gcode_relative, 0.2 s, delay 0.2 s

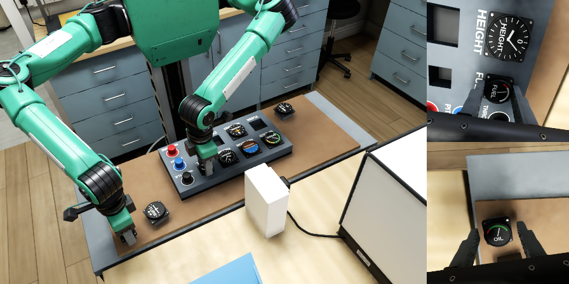R 692 -407 48, -1 0 -100, -99 -13 1, 58. L 608 -137 66, 0 0 -100, 100 0 0, 41. Base. Camera 1215 -343 810, -65 26 -71, 44 90 -7

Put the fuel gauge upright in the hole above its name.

T1 G91 G1 X-0.8 Y0.5 Z0.6 A0.0 B0.0 C0.0 S18.1
T2 G91 G1 X-0.6 Y0.2 Z-0.1 A0.2 B0.1 C0.1 S71.7
